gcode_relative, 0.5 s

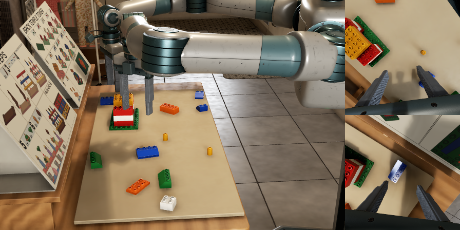R 770 -212 73, 0 0 -100, 58 -82 -1, 75. L 612 95 118, 0 0 -100, -93 37 0, 75. Base. Camera 289 1445 711, 14 -90 -41, -99 -15 -2

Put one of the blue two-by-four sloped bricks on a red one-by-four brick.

T1 G91 G1 X4.2 Y14.0 Z-4.3 A-0.1 B0.1 C-41.4 S75.4
T2 G91 G1 X-35.9 Y78.0 Z-36.3 A0.0 B0.0 C32.8 S75.4
